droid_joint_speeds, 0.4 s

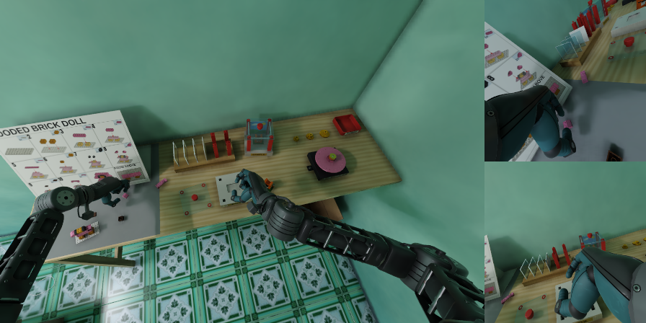R joints 16 40 -51 128 -3 -60 112, 471 -44 920, 31 67 -67, 91 -42 0, 13, tips 18 27 106, 18 67 108, 7 43 74, -10 40 66. L joints 29 48 -36 72 78 -50 -38, 590 382 781, -2 0 -100, -80 60 1, 15, tips 17 -26 107, 17 -68 108, 6 -43 74, -10 -40 66. Torso joints 368. Base. Head -13 60. Camera 225 -15 1515, 49 -11 -87, -23 -97 0

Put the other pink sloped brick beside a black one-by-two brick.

[0.00, 0.00, 0.00, 0.00, 0.00, 0.00, 0.00, 0.87, 0.000, 0.000, 0.000, 0.000, 0.000, 0.000, 0.000, 0.000, 0.000, 0.000, 0.000, 0.000, 0.02, -0.06, 0.00, -0.09, 0.01, 0.03, -0.08, 0.85, 0.000, 0.000, 0.000, 0.000, 0.000, 0.000, 0.000, 0.000, 0.000, 0.000, 0.000, 0.000, 0.000, 0.000, 0.000, 0.000, 0.00, 0.00]
